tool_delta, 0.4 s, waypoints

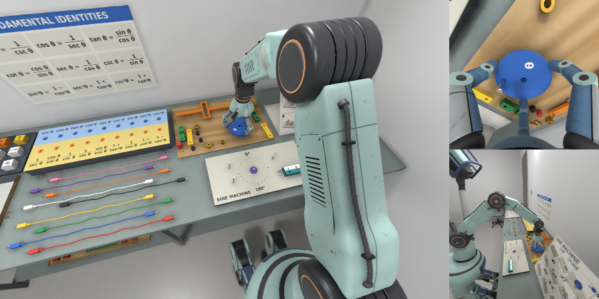R 66 600 520, -1 100 1, -52 -1 85, 93, tips 0 -55 147, 47 26 146, -48 26 147. Base. Camera 635, 0 84 55, 100 0 0

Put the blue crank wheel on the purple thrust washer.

R519447453501500428485t500515499i478488497m522489497 B500500500
